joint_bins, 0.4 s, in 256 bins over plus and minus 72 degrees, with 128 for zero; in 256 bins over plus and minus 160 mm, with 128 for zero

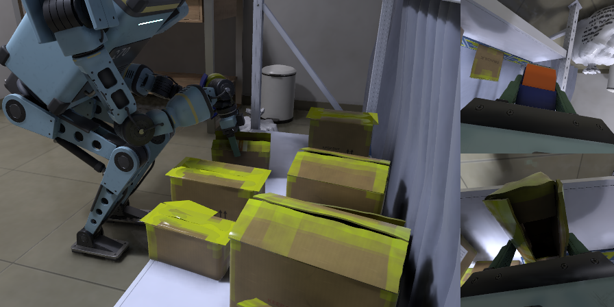R joints 58 -10 -47 92 -9 -96 41, 486 55 393, 29 2 -96, -8 100 0, 84. L joints -13 3 -12 137 -66 -39 70, 321 286 452, 79 39 -47, -45 89 0, 58. Torso joints 112. Base. Camera 731 -1130 899, -21 89 -40, 97 23 0

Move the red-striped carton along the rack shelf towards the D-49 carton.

132 125 129 115 130 136 125 190 128 128 128 128 128 128 128 111 128 128 128 128
